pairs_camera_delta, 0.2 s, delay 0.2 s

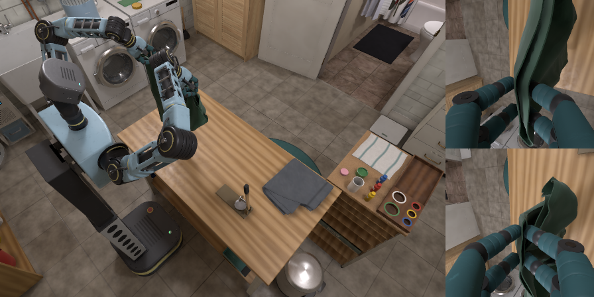R -129 -248 1089, 34 20 92, -61 79 5, 0, tips 19 -5 132, 19 11 133, -19 9 132, -19 -7 131. L -332 -410 1201, 34 20 92, -61 79 5, 0, tips 20 3 132, 19 -12 132, -19 -7 132, -19 8 132. Base. Camera 1334, 1 -57 -82

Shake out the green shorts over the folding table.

R: position x=-38 y=+36 z=-16 rotation rx=-6.2 ry=-5.1 rz=+3.5 grip=+1 thumb thumb_x=-1 thumb_y=+26 thumb_z=-16 index index_x=+0 index_y=-40 index_z=-28 middle middle_x=+0 middle_y=-37 middle_z=-28 ring ring_x=+0 ring_y=+35 ring_z=-26 | L: position x=-37 y=+36 z=-17 rotation rx=-6.1 ry=-5.0 rz=+3.4 grip=+1 thumb thumb_x=-2 thumb_y=-26 thumb_z=-18 index index_x=+0 index_y=+39 index_z=-27 middle middle_x=+0 middle_y=+37 middle_z=-28 ring ring_x=+0 ring_y=-36 ring_z=-28 | base forward=+0 left=+0 turn_left=+0.0
